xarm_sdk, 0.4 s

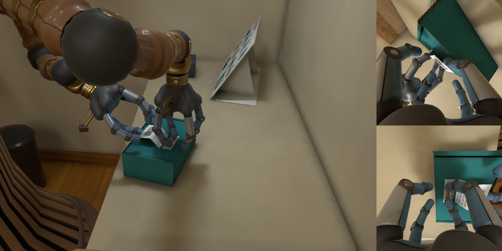R 538 -306 104, 4 -4 -100, -14 99 -4, 49, tips 0 -35 179, 33 1 179, 0 34 179, -34 0 179. L 448 -240 127, 71 -53 -47, -38 28 -88, 32, tips 0 29 185, 70 0 179, 0 -23 173, -70 0 179. Base. Camera 251 -1121 689, 30 79 -53, 94 -34 3
right.set_servo_cartesian([537.6, -306.3, 104.4, -177.7, 2.2, -171.9])
right.set_gripper_position(212)
right.move_thumb(0.0, -34.7, 178.8)
right.move_index(33.4, 0.6, 178.7)
right.move_middle(0.4, 33.7, 178.6)
right.move_ring(-34.4, 0.2, 178.5)
left.set_servo_cartesian([448.1, -239.6, 127.1, -117.9, 0.0, -126.5])
left.set_gripper_position(138)
left.move_thumb(0.0, 28.6, 184.9)
left.move_index(69.9, 0.0, 178.8)
left.move_middle(0.3, -22.8, 173.3)
left.move_ring(-69.9, 0.2, 179.1)
base.move(0.0, 0.0, 0.0)

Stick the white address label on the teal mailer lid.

right.set_servo_cartesian([536.0, -305.6, 95.0, -177.2, 2.6, -172.0])
right.set_gripper_position(267)
right.move_thumb(0.0, -33.9, 178.4)
right.move_index(45.4, 4.7, 182.6)
right.move_middle(1.4, 46.8, 183.5)
right.move_ring(-35.0, 0.2, 178.7)
left.set_servo_cartesian([442.5, -235.1, 127.8, -117.9, 0.0, -126.5])
left.set_gripper_position(135)
left.move_thumb(0.0, 28.6, 184.5)
left.move_index(69.7, 0.0, 178.8)
left.move_middle(0.3, -22.0, 173.3)
left.move_ring(-69.8, 0.2, 179.1)
